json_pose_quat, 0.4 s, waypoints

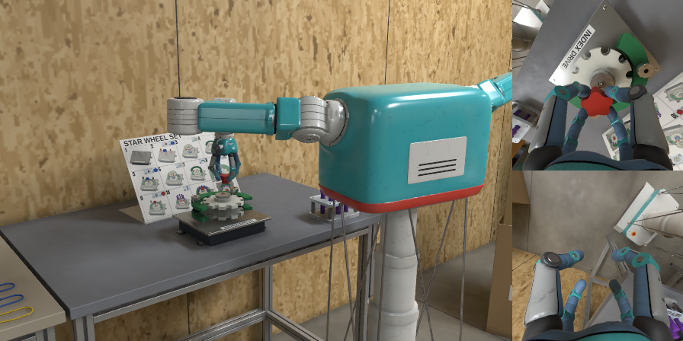R 280 -402 1002, 0 -1 -100, 20 98 -1, 56, tips 0 -35 123, 34 0 123, 0 35 123, -34 0 123. L 410 350 1034, -1 0 -100, -12 99 0, 34, tips 0 23 122, 23 0 122, 0 -24 122, -25 0 123. Base. Camera -1125 1016 1494, 86 -44 -25, -45 -89 0
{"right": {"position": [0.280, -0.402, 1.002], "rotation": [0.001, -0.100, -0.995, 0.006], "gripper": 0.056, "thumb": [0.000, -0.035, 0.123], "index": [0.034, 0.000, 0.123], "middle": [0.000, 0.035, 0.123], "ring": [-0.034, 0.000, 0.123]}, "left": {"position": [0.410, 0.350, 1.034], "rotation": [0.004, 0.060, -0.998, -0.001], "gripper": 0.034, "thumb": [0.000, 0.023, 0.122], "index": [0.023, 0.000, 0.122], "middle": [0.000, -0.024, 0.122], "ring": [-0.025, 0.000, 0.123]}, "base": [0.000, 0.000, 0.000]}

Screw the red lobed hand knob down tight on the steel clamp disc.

{"right": {"rotation": [0.001, -0.100, -0.995, 0.005], "gripper": 0.055, "index": [0.035, 0.000, 0.123], "middle": [0.000, 0.034, 0.123], "ring": [-0.034, 0.000, 0.124]}, "left": {"position": [0.416, 0.357, 1.024], "rotation": [0.002, 0.152, -0.988, -0.002], "gripper": 0.019, "thumb": [0.000, 0.005, 0.112], "index": [-0.005, -0.001, 0.106], "middle": [-0.003, 0.007, 0.104], "ring": [0.008, -0.001, 0.103]}}
